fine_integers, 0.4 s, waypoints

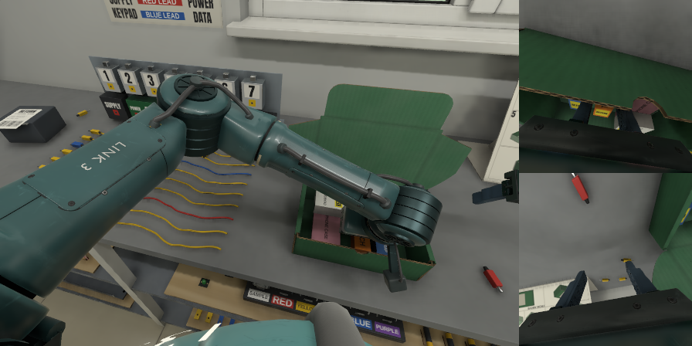R 493 -335 120, 52 1 -86, -3 100 0, 70. L 440 -109 23, 49 2 -87, -2 100 1, 38. Base. Head 15 43. Camera 110 21 449, 71 19 -68, 26 -97 0
49340,-33463,11963,-351,25987,77,7003,43951,-10923,2296,-265,26263,142,3833,0,0,0,2588,7457

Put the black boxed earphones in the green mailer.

49341,-33461,11962,-351,25988,77,7003,44007,-10770,7159,-267,26261,141,3833,8,0,0,2586,7456
